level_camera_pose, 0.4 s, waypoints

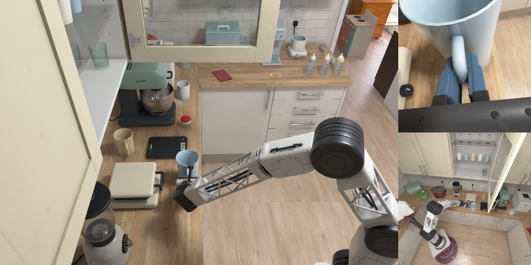R -59 1098 962, -3 42 91, 100 0 3, 12. Camera 1206, 0 65 76, 100 1 0
R485774490497542591600500503012

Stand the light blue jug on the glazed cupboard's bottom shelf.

R487737490486542590599500515000
